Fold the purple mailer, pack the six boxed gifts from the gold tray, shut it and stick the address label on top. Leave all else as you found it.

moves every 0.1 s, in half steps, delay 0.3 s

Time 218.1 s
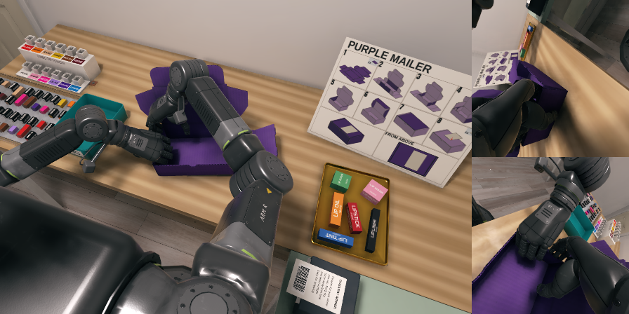C556 R459668381516599506401516503070t515505624i521592625m504588625r488589622l473590609e516627318 L448683370514591540407499535007t515461623i521437625m504441624r488442622l472439610e354650325

Ri501489501
R516542499i501488501m497518502 Li500501500
R520544498i501487501
R522544497i501486501
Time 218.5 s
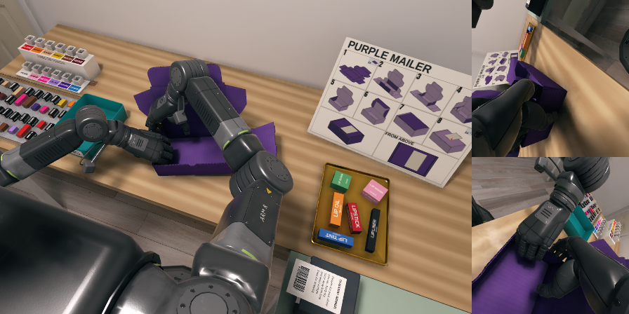C556 R459668381516599506401516503071t515505624i521593625m504589624r488589622l473590609e516627318 L448683370514591540407499536009t515462624i521437625m504441624r488442622l472439610e354650325

R520546498i501485501 Lt500499500
R518546498i501485500
Ri501484500
Li500503499
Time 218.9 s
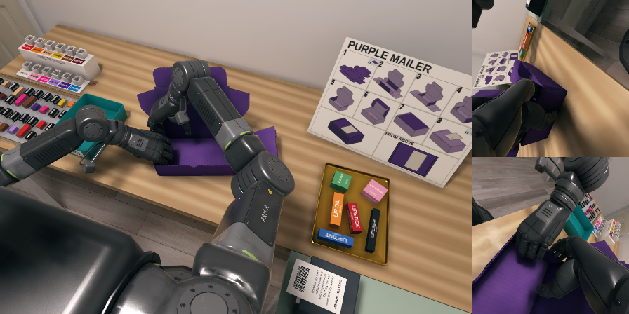C556 R460668381515599507401515503070t515505624i520592625m504588625r488589622l473590609e517627317 L448683370514591540407499536008t515461624i521436625m504440625r488443622l472440610e355650325

Ri501483500 Lt500498499i500501500
Ri501482500
Rm497520501
Ri501481500 Lt500499500
Rm497521501 Lt500500501i500501500
Ri502480500 Lt500501500i500499500m500499500r500499500l500499500
